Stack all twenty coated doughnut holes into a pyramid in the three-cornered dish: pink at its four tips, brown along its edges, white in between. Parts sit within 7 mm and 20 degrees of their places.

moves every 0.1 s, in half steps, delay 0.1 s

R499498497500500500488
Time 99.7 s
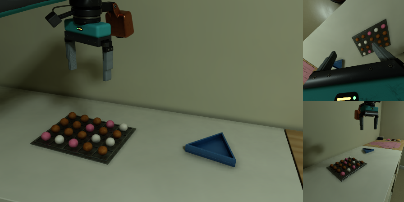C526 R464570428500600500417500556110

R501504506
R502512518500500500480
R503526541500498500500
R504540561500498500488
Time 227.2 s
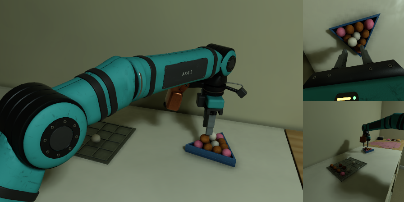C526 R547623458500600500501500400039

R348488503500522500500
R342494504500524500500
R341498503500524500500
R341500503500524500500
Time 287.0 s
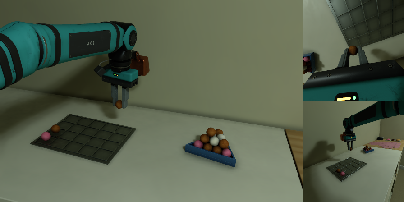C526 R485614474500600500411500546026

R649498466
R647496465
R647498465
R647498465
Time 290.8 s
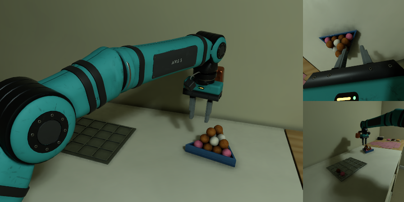C526 R538616461500600500408500540039

R346498516500484500500
R347498515500484500500
R347498515502484501500
R347500515502484501500
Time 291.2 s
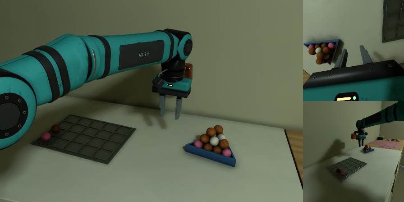C526 R514616463501600500405501531039

R347502515502484501500
R347502515500484500500
R347502515500484500500
R347504515500486500500
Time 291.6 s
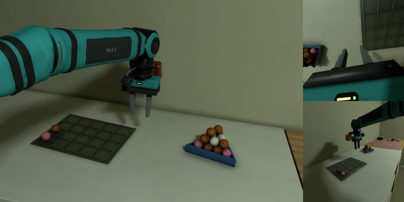C526 R491616466501600500403501523039

R347506515502486501500
R349508516501484503500
R349510516501484503500
R350512514499484502500
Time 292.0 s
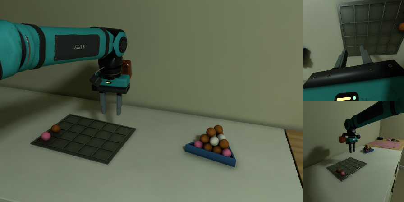C526 R467618468500600500401500515039

R350514514500484500500
R350518514500484500500
R353524514502484501500
R360530514502484501500
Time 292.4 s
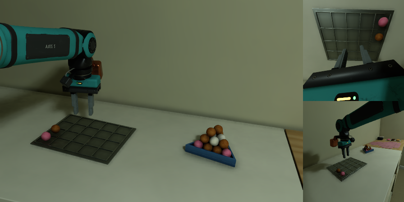C526 R444621471501600500400501506039

R374538511501484503500
R400544509501486503500
R432546504499488502500
R460538502500492500500
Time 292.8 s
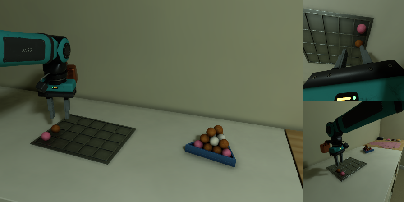C526 R426628472500600500400500498039

hold
R492510497502498501500
hold
hold
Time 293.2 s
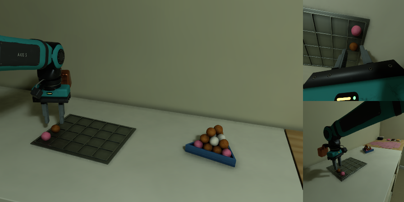C526 R424631472500600500400500496039

hold
R501518498
R501536498
R501548498
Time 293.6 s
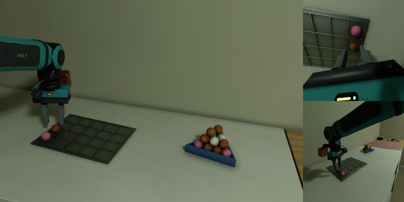C526 R424633472500600500400500496039

R499542497
R499526497
hold
hold
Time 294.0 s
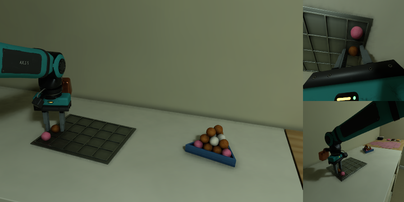C526 R424639472500600500400500496039

R501498498500500500497
hold
R501498498500500500497
hold
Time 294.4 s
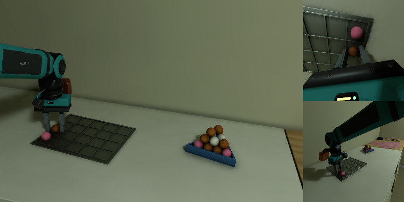C526 R424639472500600500400500496033

R499498497500500500497
hold
R499496497500500500497
hold
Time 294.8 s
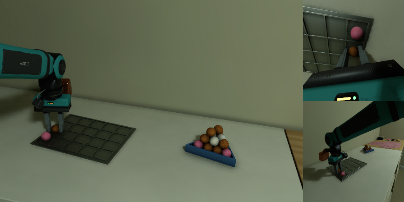C526 R424639472500600500400500496029

hold
hold
R502474497
R507450497
R523422494500496500500
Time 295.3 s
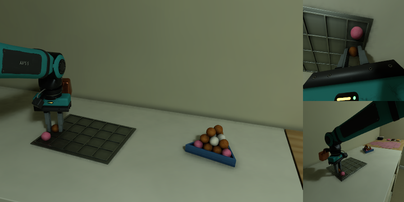C526 R424637472500600500400500496027

R546408490500494500500
R576406484500490500500
R606414480500488500500
R628430476500484500500
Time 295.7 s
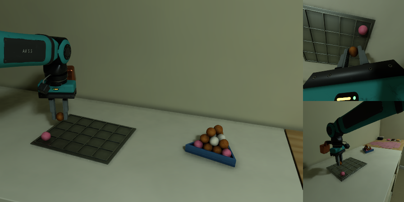C526 R431625471500600500400500493027

R642444473500484500500
R648458470500484500500
R651468470500484500500
R653476471500484500500
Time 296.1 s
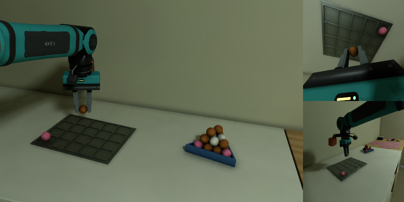C526 R456616467499600500401499483027

R653484471501484498500
R654488472501484498500
R654492469501484498500
R656494470498484499500
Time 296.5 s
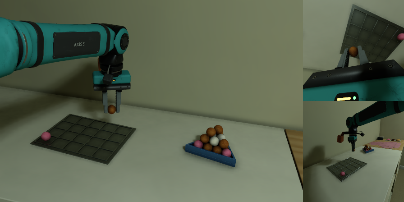C526 R480614464499600500403500474027

R656496470498484499500
R654496472498484499500
R653498471501484498500
R653498471501484498500
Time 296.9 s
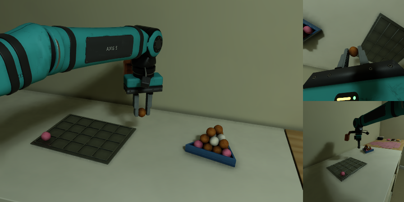C526 R504614460499600500406499466027

R653498471501484498500
R653498471500486500500
R654498472498486499500
R653498471498484499500
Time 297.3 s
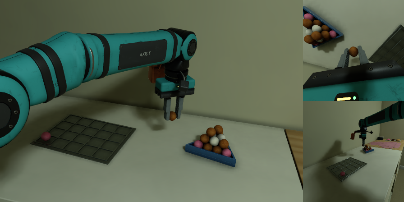C526 R528614456499600500409499459027

R652498473499484497500
R642500473501484498500
R626502475501484498500
R600506481500486500500
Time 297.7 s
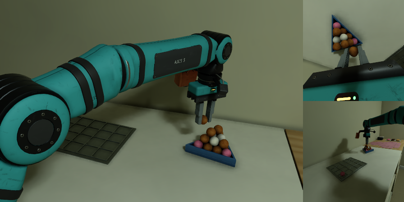C526 R551614452500600500413500451027

R572508486498488499500
R543506490
R519504496
hold
